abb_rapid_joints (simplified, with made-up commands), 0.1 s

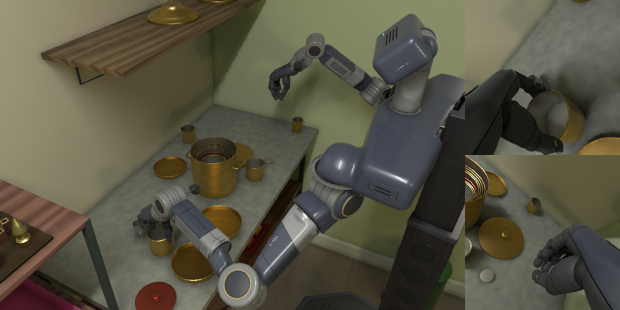R joints 54 80 -54 94 68 -91 16, 538 -265 289, 0 0 -100, 97 24 0, 2, tips 15 38 124, 21 56 125, 4 56 125, -13 56 122, -28 58 109. L joints 69 62 -79 84 59 -60 2, 558 363 78, 0 0 -100, -99 14 0, 77, tips 15 -1 126, 23 -94 127, 6 -93 126, -10 -41 59, -21 -41 54. Torso joints 525. Base. Camera -154 879 970, 51 -63 -58, -78 -62 -1
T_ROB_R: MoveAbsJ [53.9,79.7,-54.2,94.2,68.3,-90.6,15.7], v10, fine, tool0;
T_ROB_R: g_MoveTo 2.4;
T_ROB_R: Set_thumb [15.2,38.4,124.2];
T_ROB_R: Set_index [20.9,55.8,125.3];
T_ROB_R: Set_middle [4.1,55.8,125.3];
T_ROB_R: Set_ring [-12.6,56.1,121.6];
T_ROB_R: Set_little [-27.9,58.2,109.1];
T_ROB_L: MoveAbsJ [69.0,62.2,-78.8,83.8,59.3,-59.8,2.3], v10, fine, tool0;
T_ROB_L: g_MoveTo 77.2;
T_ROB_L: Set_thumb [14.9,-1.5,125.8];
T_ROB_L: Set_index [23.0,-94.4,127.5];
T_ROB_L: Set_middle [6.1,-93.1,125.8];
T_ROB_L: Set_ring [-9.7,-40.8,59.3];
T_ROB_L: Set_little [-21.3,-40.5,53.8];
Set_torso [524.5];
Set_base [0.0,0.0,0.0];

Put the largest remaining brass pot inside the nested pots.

T_ROB_R: MoveAbsJ [53.9,79.7,-54.2,94.1,68.3,-90.6,15.7], v10, fine, tool0;
T_ROB_R: Set_thumb [15.2,38.5,124.3];
T_ROB_R: Set_index [20.9,55.8,125.4];
T_ROB_R: Set_middle [4.1,55.8,126.0];
T_ROB_R: Set_ring [-12.6,56.9,121.5];
T_ROB_R: Set_little [-27.8,58.1,109.1];
T_ROB_L: MoveAbsJ [68.9,62.2,-78.8,83.8,59.2,-60.0,2.4], v20, fine, tool0;
T_ROB_L: g_MoveTo 61.4;
T_ROB_L: Set_thumb [16.8,-42.8,121.7];
T_ROB_L: Set_index [22.0,-77.2,128.3];
T_ROB_L: Set_middle [6.1,-75.0,123.8];
T_ROB_L: Set_ring [-9.8,-41.3,57.7];
T_ROB_L: Set_little [-21.2,-40.8,52.2];
